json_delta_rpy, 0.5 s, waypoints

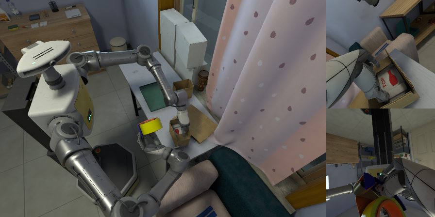R 405 -182 1111, -32 81 49, -81 3 -59, 0, tips 17 43 133, 25 57 136, 7 56 134, -11 54 130. L 645 -68 869, 0 0 -100, -10 99 0, 54, tips 11 -3 134, 16 -100 135, 7 -47 80, -11 -43 71. Base. Camera 414 -650 1881, 11 60 -79, 98 -19 0

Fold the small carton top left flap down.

{"right": {"position": {"x": 21.7, "y": 20.2, "z": 32.5}, "rotation": {"roll": 18.2, "pitch": 21.9, "yaw": -4.9}, "thumb": {"thumb_x": -7.0, "thumb_y": 34.0, "thumb_z": -18.0}, "index": {"index_x": -5.3, "index_y": -24.4, "index_z": -12.9}, "middle": {"middle_x": -0.6, "middle_y": -4.0, "middle_z": -2.1}, "ring": {"ring_x": 0.1, "ring_y": -5.8, "ring_z": -2.9}}, "left": {"position": {"x": -0.6, "y": 0.7, "z": 39.7}, "rotation": {"roll": 0.1, "pitch": 0.0, "yaw": 0.0}, "grip": 0.52, "thumb": {"thumb_x": -0.1, "thumb_y": 0.3, "thumb_z": 0.0}, "index": {"index_x": 0.0, "index_y": 1.0, "index_z": 1.0}, "middle": {"middle_x": -0.1, "middle_y": -0.1, "middle_z": -0.3}, "ring": {"ring_x": 0.0, "ring_y": 0.1, "ring_z": -0.6}}}
